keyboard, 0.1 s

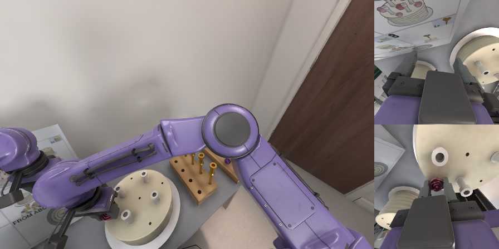R -245 460 125, 0 100 0, 99 0 11, 33. L -405 419 184, 0 100 0, 98 0 21, 94. Base. Camera 591, 0 63 77, 100 0 0

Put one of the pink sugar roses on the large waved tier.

R> a1 f4 x2
